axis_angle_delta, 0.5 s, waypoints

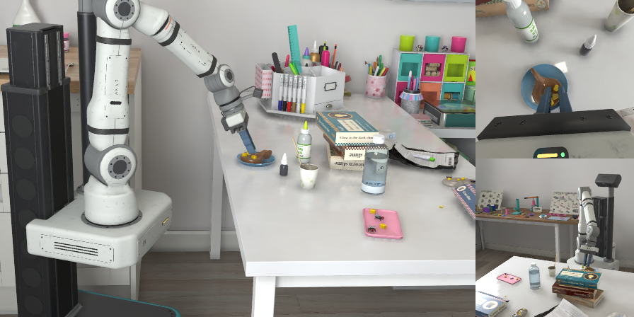R 374 271 49, 43 9 -90, 20 -98 -1, 14. Base. Camera 827 -1571 662, -24 91 -32, 96 27 4

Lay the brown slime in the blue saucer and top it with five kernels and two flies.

position: 0.0 0.0 -1.2; gripper: 2.9
base: 0.0 0.0 0.0
